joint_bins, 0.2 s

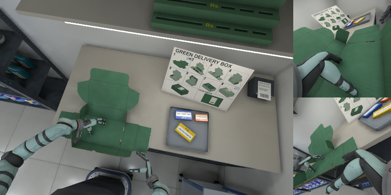R joints -17 46 -3 121 103 -37 55, 359 -223 904, 14 98 -15, 91 -18 -37, 81, tips 13 -10 103, 18 88 105, 4 90 105. L joints 44 31 -41 94 75 -69 34, 497 28 866, -16 -25 -95, -77 63 -4, 81, tips 13 11 103, 18 -89 104, 3 -90 106. Torso joints 267. Base. Camera 384 -277 1861, 34 6 -94, 19 -98 1

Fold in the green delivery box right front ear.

107 121 127 141 124 134 116 255 128 128 128 128 128 128 128 128 128 128 128 128 127 128 128 127 255 128 128 128 128 128 128 128 128 128 128 128 128 128
